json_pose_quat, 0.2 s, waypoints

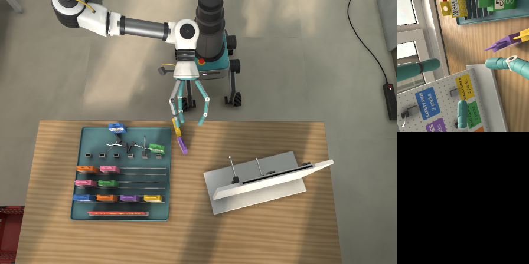R 663 -169 188, 86 -8 -51, -34 66 -67, 73, tips 0 -43 199, 37 21 199, -37 21 199. Base. Camera 997 -165 1139, -30 3 -95, 10 99 0
{"arm": {"position": [0.663, -0.169, 0.188], "rotation": [0.437, -0.339, 0.799, -0.236], "gripper": 0.073, "thumb": [0.000, -0.043, 0.199], "index": [0.037, 0.021, 0.199], "middle": [-0.037, 0.021, 0.199]}, "base": [0.000, 0.000, 0.000]}

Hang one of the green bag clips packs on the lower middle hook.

{"arm": {"position": [0.660, -0.204, 0.180], "rotation": [0.416, -0.272, 0.843, -0.207], "middle": [-0.038, 0.021, 0.199]}}
